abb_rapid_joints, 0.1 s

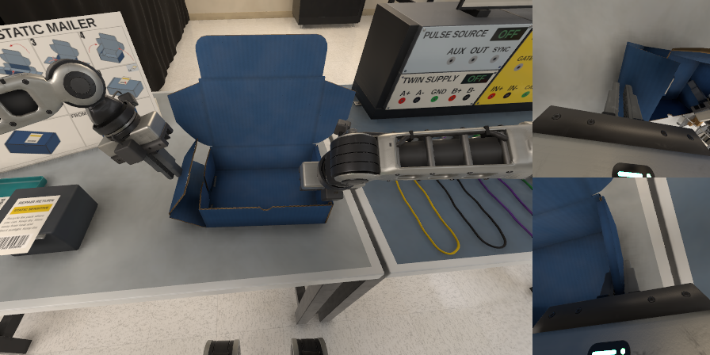R joints 78 41 -100 120 44 -76 87, 439 -125 23, 47 1 -88, 2 -100 0, 10. L joints 77 57 -82 104 97 -73 45, 438 189 78, 1 -37 -93, 2 -93 37, 9. Torso joints 385. Base. Head -1 50. Camera 116 -1 434, 65 -1 -76, -2 -100 0
T_ROB_R: MoveAbsJ [78.2,41.2,-100.4,120.3,44.2,-75.8,86.9], vmax, fine, tool0;
T_ROB_R: g_MoveTo 10.0;
T_ROB_L: MoveAbsJ [77.0,57.0,-82.2,103.9,97.4,-72.8,45.4], vmax, fine, tool0;
T_ROB_L: g_MoveTo 9.3;
Set_torso [385.4];
Set_base [0.0,0.0,0.0];
Set_head [-1.0,49.8];

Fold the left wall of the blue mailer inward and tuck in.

T_ROB_R: MoveAbsJ [77.6,41.1,-100.9,120.1,42.5,-75.3,87.5], vmax, fine, tool0;
T_ROB_R: g_MoveTo 9.0;
T_ROB_L: MoveAbsJ [82.3,49.4,-84.3,104.6,92.0,-81.0,55.8], vmax, fine, tool0;
T_ROB_L: g_MoveTo 24.6;
Set_base [0.0,-0.1,0.0];
Set_head [-1.1,49.7];
